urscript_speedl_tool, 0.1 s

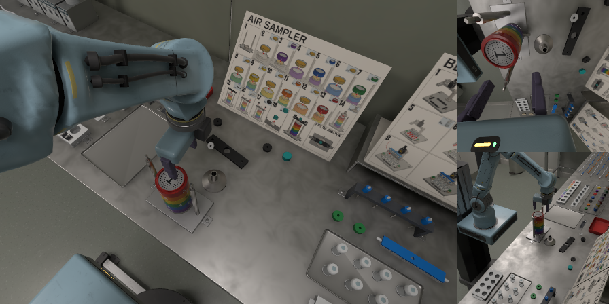R -62 438 281, 0 100 0, 41 0 91, 69. Base. Camera 664, 3 86 52, 100 -4 0

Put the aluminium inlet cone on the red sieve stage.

speedl(in_tool([-0.083, 0.107, 0.043, -0.01, 0.01, -0.54]), a=5)
rq_move(130)
set_base([0.000, 0.000, 0.00])
